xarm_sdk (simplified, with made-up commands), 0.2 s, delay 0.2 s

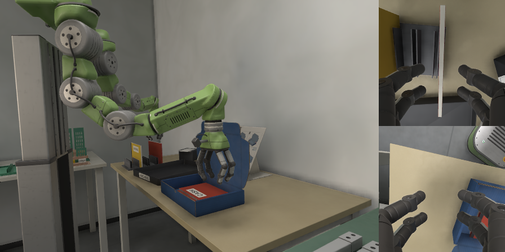R 492 -305 162, 1 0 -100, -56 83 0, 46, tips 18 -31 147, 18 31 147, -18 31 147, -18 -31 147. L 326 702 186, 0 0 -100, 92 39 0, 48, tips 18 31 147, 18 -33 147, -18 -32 146, -18 32 146. Base. Camera 287 -1078 388, 16 98 -7, 99 -16 -4
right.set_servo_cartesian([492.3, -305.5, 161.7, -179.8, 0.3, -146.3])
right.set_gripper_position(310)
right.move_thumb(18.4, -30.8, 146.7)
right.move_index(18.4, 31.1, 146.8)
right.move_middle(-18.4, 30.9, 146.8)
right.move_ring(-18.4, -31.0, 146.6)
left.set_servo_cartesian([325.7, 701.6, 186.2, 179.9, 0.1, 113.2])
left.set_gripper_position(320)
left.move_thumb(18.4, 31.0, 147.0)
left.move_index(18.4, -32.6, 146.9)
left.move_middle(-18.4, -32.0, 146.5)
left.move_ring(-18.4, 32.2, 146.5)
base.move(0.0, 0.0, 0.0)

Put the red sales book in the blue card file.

right.set_servo_cartesian([492.2, -305.4, 161.7, -179.8, 0.3, -146.3])
right.set_gripper_position(311)
right.move_thumb(18.4, -30.9, 146.7)
right.move_index(18.4, 31.3, 146.8)
right.move_middle(-18.4, 31.0, 146.7)
right.move_ring(-18.4, -31.1, 146.6)
left.set_servo_cartesian([324.7, 701.4, 175.8, 180.0, 0.1, 113.6])
left.set_gripper_position(204)
left.move_thumb(18.4, 21.3, 147.0)
left.move_index(18.4, -23.6, 146.9)
left.move_middle(-18.4, -24.3, 146.5)
left.move_ring(-18.4, 24.5, 146.5)
base.move(0.0, 0.1, 0.0)
